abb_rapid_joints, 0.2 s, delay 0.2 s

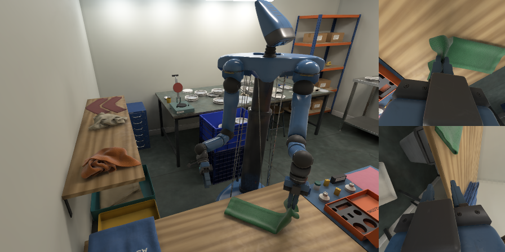R joints 26 -3 104 44 -66 -146, 549 -288 851, 75 34 -57, 52 24 82, 43. L joints -9 41 72 1 -100 -4, 695 116 944, 22 -6 -97, -22 -98 1, 8. Torso joints 655. Base. Camera 1466 -145 1676, -87 -23 -44, -25 97 -2
T_ROB_R: MoveAbsJ [26.1,-3.1,104.1,43.8,-66.2,-146.1], vmax, fine, tool0;
T_ROB_R: g_MoveTo 42.7;
T_ROB_L: MoveAbsJ [-8.8,41.1,72.1,1.3,-100.3,-3.6], vmax, fine, tool0;
T_ROB_L: g_MoveTo 7.9;
Set_torso [655.0];
Set_base [0.0,0.0,0.0];

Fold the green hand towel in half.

T_ROB_L: MoveAbsJ [-13.4,41.6,73.8,0.4,-102.5,0.8], vmax, fine, tool0;
T_ROB_L: g_MoveTo 4.2;
Set_base [-0.1,-0.1,0.0];
